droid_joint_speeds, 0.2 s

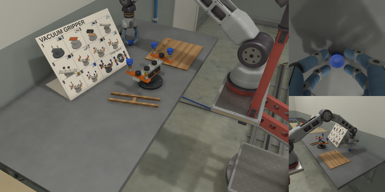R joints 7 51 70 0 60 128, 986 -84 32, 0 0 -100, -71 -71 0, 29, tips 18 -23 146, 18 22 147, -18 22 147, -18 -21 147. Torso joints 379. Base. Camera 269 1074 750, 36 -67 -65, -88 -47 0

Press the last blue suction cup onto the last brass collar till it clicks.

[0.00, 0.03, 0.02, 0.00, -0.05, 0.00, 0.83, 0.000, 0.012, 0.000, 0.000, -0.014, 0.000, 0.000, -0.014, 0.000, 0.000, 0.014, 0.000, 0.000, 0.000, 0.000, 0.00]
